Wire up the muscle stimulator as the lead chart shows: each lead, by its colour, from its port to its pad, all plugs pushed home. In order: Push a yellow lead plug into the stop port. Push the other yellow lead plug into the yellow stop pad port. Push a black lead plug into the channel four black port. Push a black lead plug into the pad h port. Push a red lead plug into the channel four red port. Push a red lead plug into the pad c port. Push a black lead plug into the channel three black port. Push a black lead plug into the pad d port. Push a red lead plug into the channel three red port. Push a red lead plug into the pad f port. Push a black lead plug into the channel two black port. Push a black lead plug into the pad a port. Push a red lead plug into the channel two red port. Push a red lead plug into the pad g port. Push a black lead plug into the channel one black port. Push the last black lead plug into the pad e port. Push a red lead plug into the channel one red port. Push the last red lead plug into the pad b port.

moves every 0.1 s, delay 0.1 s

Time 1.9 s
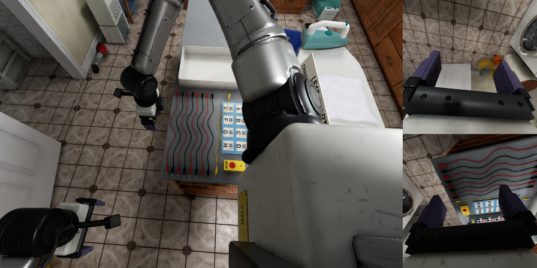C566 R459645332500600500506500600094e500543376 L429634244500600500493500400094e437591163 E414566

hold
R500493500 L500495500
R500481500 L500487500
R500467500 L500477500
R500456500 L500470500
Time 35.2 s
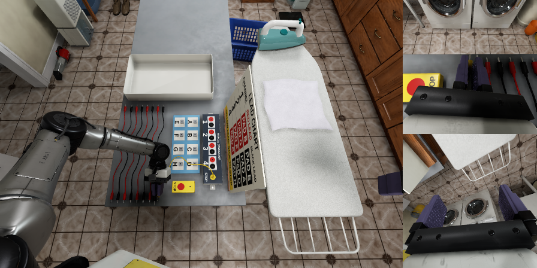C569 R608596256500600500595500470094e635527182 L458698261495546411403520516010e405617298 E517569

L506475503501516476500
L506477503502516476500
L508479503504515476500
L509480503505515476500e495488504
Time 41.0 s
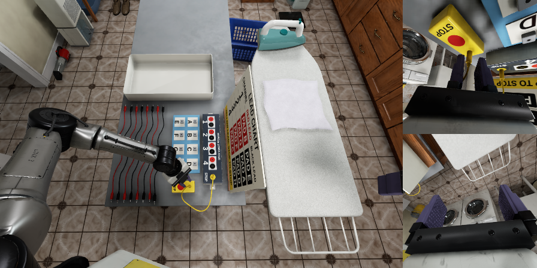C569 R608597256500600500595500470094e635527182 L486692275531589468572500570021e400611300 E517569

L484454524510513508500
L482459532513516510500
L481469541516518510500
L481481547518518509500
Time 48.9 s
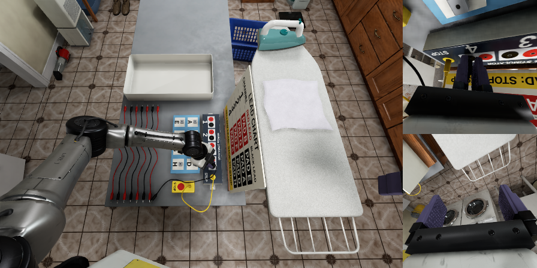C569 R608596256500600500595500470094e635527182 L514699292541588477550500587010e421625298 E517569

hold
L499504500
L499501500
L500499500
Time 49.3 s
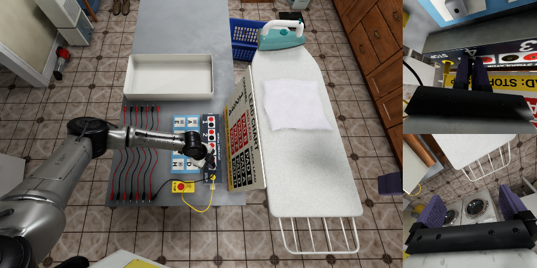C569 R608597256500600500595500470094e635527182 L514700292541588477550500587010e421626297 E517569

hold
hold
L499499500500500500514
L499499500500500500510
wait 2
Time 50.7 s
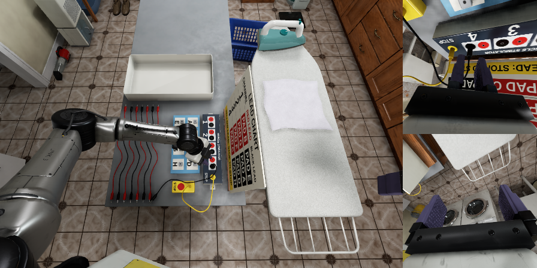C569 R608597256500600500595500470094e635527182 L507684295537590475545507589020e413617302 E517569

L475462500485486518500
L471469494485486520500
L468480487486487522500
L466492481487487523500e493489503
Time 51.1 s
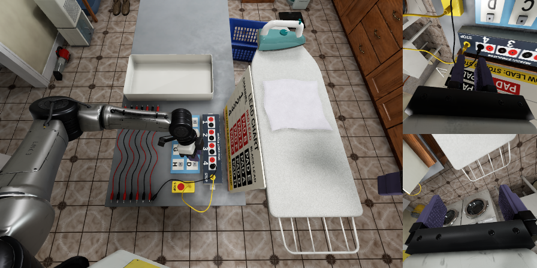C569 R608597256500600500595500470094e635527182 L495671293517591461519536591020e408608305 E517569

L467501478489487524500
L468507477490488525500
L471510476492488526500
L472512476494488526500
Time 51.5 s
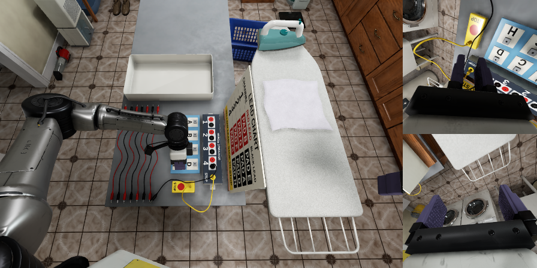C569 R608597256500600500595500470094e635527182 L481673283492586449485549586020e407607305 E517569

L473514476496488526500
L474516477497487526500
L475517478499487526500
L475519480501487526500
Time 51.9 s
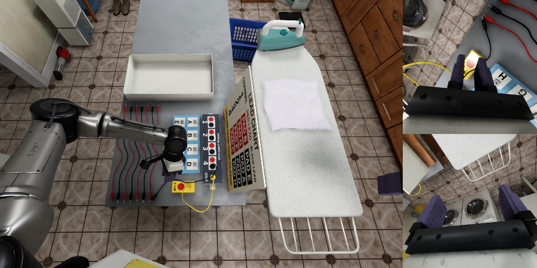C569 R608597256500600500595500470094e635527182 L469679273471576442450540577020e408612303 E517569

L476524481502486525500e504511495
L477528482504486524500
L480529484505487522500
L484529487505488518500
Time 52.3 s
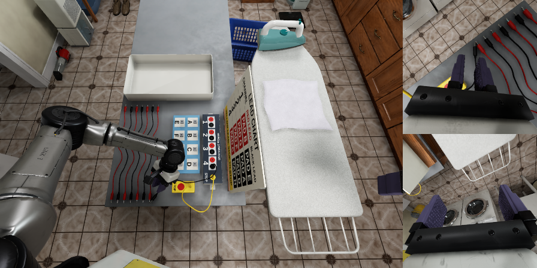C569 R608597256500600500595500470094e635527182 L459691265457566438425512565020e409618300 E517569

L489527491504491513500
L493523494503496506500
L497518497501499502500
L498512499
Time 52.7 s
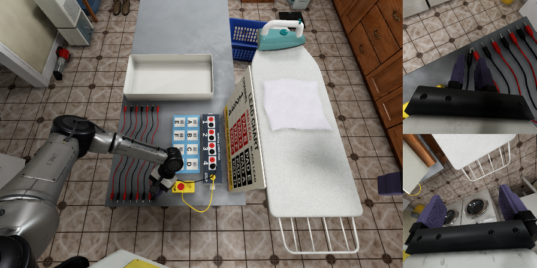C569 R608597256500600500595500470094e635527182 L455701262454562437419500559020e411623296 E517569

L500507501
hold
hold
hold
L496505495500500500497
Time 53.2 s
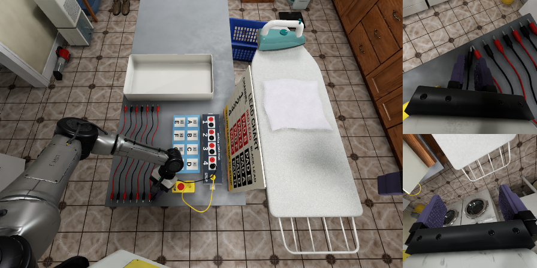C569 R608597256500600500595500470094e635527182 L455703262454563437419500559020e412624296 E517569

L492510491
L493512492
L496511496
L496507494
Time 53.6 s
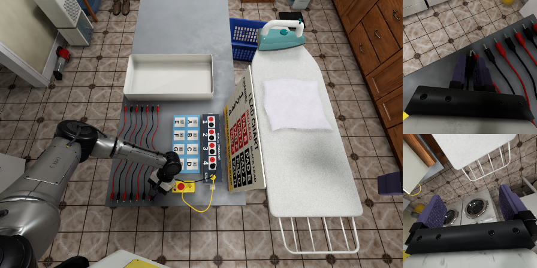C569 R608597256500600500595500470094e635527182 L453707259454562437419500559017e411626294 E517569

L495503491
L496502494
L499502499
hold
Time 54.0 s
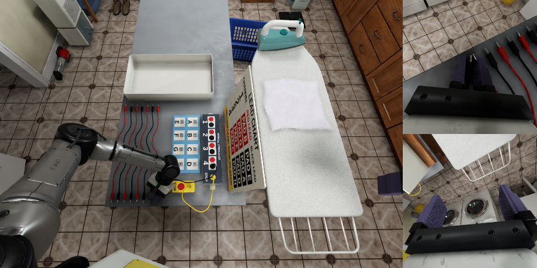C569 R608597256500600500595500470094e635527182 L451709257454563437419500559017e410627293 E517569

hold
L500500500500499500482
hold
hold
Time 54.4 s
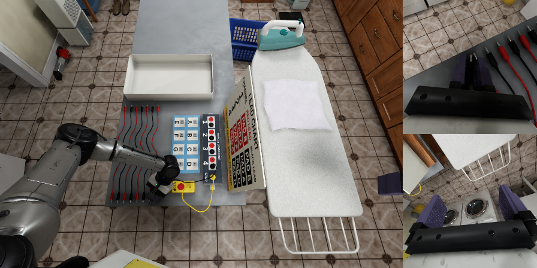C569 R608597256500600500595500470094e635527182 L451709257455563437419500558012e410627293 E517569

hold
hold
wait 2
L500491500501501497500
L501481501501502494500
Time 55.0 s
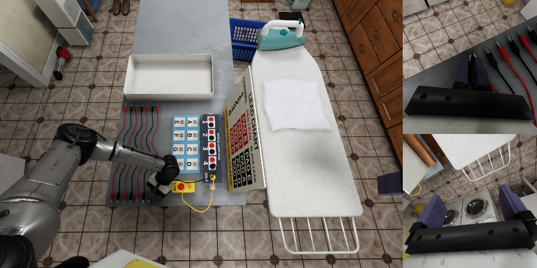C569 R608597256500600500595500470094e635527182 L451709257455563437419500558011e409626293 E517569

L501474505501503488500e481480508
L504470508502504482500
L506468511504505478500
L508467513505505475500
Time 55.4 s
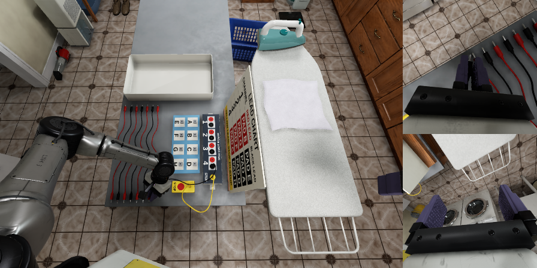C569 R608597256500600500595500470094e635527182 L452697259466574441424516563011e398616295 E517569

L510469515507504474500
L511471516509503475500
L513474517511503476500
L515477519513503476500
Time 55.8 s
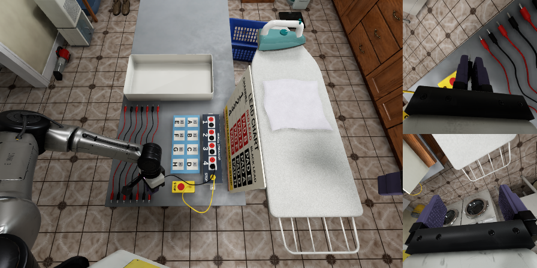C569 R608597256500600500595500470094e635527182 L457683266495588453438534571011e385606293 E517569

L517481522514502476500
L520485524515502478500
L522493526517502479500
L523502528519502480500
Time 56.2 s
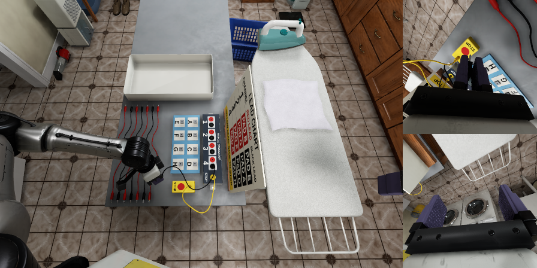C569 R608597256500600500595500470094e635527182 L465675276525593473454536581011e378601289 E517569

L520515525520503482500
L517526521521503484500e502517491
L512534514521504486500e502523487
L507537510520504488500e501528481
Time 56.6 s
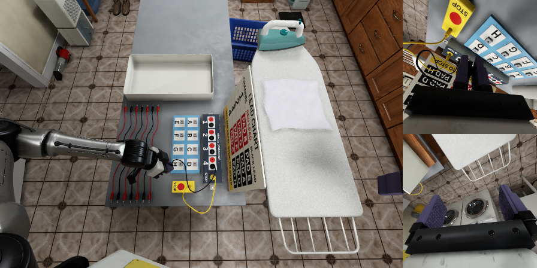C569 R608597256500600500595500470094e635527182 L474683286549587499466520592011e378608285 E517569

L504535508518504490500e501528479
L504531507515503493500e503525480
L505524509509502496500e507519489
L505517510e509512499
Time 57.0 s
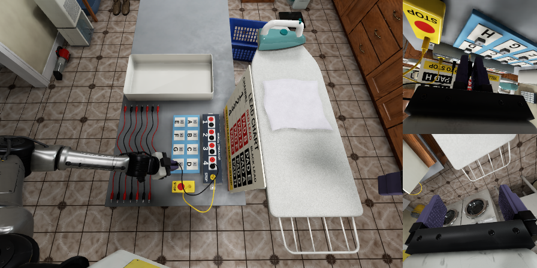C569 R608596256500600500595500470094e635526182 L476697290561578516474501596011e379618278 E517569

L504509511501500500500e508505504
L503504507e506501505
L502501503
L501500501
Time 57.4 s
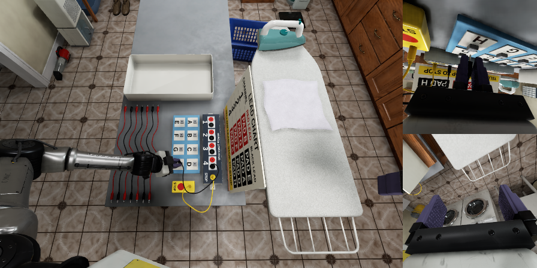C569 R608597256500600500595500470094e635527182 L478701294561577517474499597011e382620280 E517569

hold
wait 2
L498503500
L497505500
L499505499
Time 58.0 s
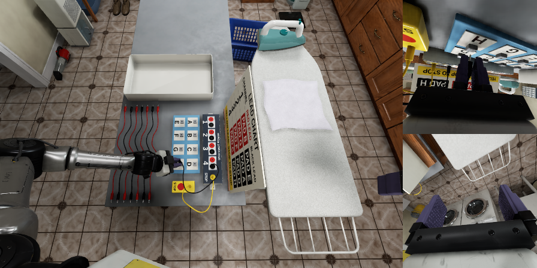C569 R608597256500600500595500470094e635527182 L478701294561577517474499597011e382620279 E517569

L500505500
L500506500
L500508500
L500511500
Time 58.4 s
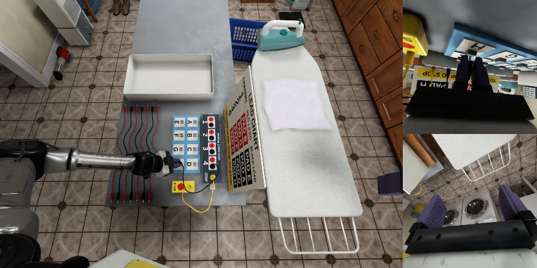C569 R608597256500600500595500470094e635527182 L478704294562577517474499597011e383621279 E517569

L500512500
hold
hold
L499503499
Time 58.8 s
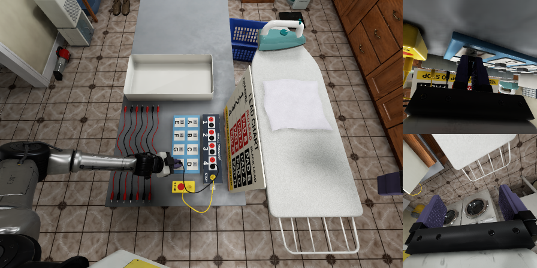C569 R608597256500600500595500470094e635527182 L478706294562576517474500597011e383622278 E517569

L499500499
hold
hold
L499500500500500500515
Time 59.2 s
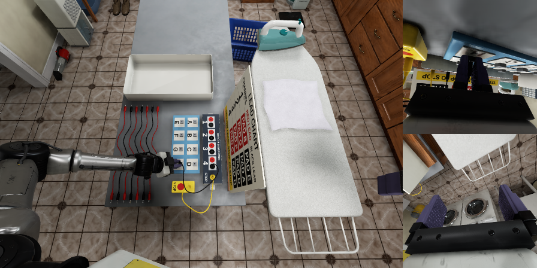C569 R608597256500600500595500470094e635527182 L478706294562577517474499597011e383622278 E517569

L499500500500500500510
hold
hold
hold
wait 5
